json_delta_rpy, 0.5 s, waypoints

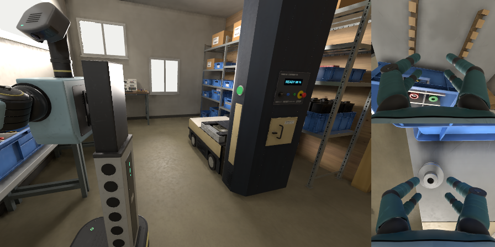R 443 -463 898, 0 0 -100, 98 21 0, 50, tips 19 -33 131, 19 33 131, -19 33 131, -19 -33 131. L 476 381 991, 0 0 -100, 92 39 0, 47, tips 19 32 131, 19 -32 131, -19 -31 131, -19 32 130. Base. Camera -350 679 1220, -11 -95 -30, -99 11 3

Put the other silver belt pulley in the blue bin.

{"right": {"position": {"x": -6.9, "y": 0.3, "z": -31.6}, "rotation": {"roll": -0.1, "pitch": 0.0, "yaw": 0.0}, "grip": 0.25, "thumb": {"thumb_x": 0.0, "thumb_y": 13.5, "thumb_z": -2.2}, "index": {"index_x": 0.0, "index_y": -18.9, "index_z": -3.1}, "middle": {"middle_x": 0.0, "middle_y": -19.6, "middle_z": -4.2}, "ring": {"ring_x": 0.0, "ring_y": 19.1, "ring_z": -4.2}}, "left": {"position": {"x": -0.1, "y": 0.0, "z": 0.1}}, "base": {"forward": 0.2, "left": -0.1, "turn_left": 0.0}}
